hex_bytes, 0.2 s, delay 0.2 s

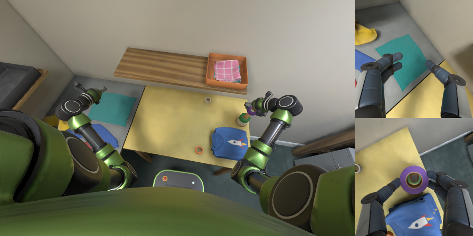R 454 697 411, 17 94 30, 87 0 -49, 50, tips 0 -34 145, 12 34 146, -12 32 146. L -440 599 453, -32 71 63, 77 -20 61, 47, tips 0 33 145, 12 -31 146, -12 -32 147. Base. Camera 869, 0 89 46, 100 0 0

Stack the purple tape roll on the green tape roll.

7E97FF83D800800800B90800800800800800800800800800800800800800800800A08800800800800800800800800800800800800
